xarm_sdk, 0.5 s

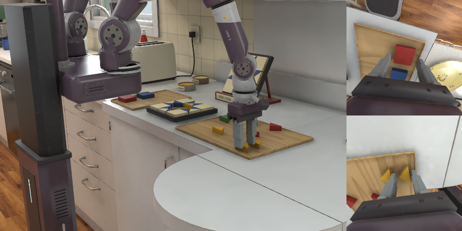R 302 -468 33, 0 0 -100, -100 -5 0, 41. L 343 310 59, 1 0 -100, -5 100 0, 70. Base. Camera -617 -1460 499, 54 80 -27, 82 -57 -4
right.set_servo_cartesian([302.1, -468.0, 33.3, -179.8, -0.1, -87.3])
right.set_gripper_position(367)
left.set_servo_cartesian([343.0, 309.5, 58.7, -179.8, 0.3, -177.4])
left.set_gripper_position(635)
base.move(0.0, 0.0, 0.0)

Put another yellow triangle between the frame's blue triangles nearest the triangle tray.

right.set_servo_cartesian([302.2, -467.9, 32.3, -179.4, -0.1, -87.3])
right.set_gripper_position(213)
left.set_servo_cartesian([343.2, 309.6, 58.6, -179.7, 0.3, -177.4])
base.move(0.1, 0.0, 0.0)
